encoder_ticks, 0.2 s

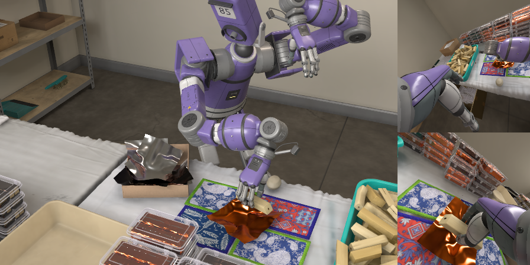R joints 107 23 -57 75 25 -113 89, 666 -206 70, 0 0 -100, 48 -88 0, 27, tips 15 24 124, 21 66 126, 4 66 125, -13 65 122. L joints 161 36 -66 119 -81 111 -96, 395 77 350, 0 0 -100, -100 0 0, 96, tips 15 12 123, 21 -106 124, 4 -106 125, -13 -107 122. Torso joints 259. Camera 1684 -754 1018, -80 29 -52, 35 94 -1
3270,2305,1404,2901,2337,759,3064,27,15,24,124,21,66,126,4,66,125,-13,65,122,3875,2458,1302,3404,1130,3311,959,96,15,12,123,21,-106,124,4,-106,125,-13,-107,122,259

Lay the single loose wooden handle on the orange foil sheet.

3264,2307,1404,2902,2335,764,3066,12,14,45,118,20,54,121,5,59,123,-12,61,121,3875,2458,1302,3403,1130,3310,959,96,15,12,123,21,-106,124,4,-106,125,-13,-107,122,259
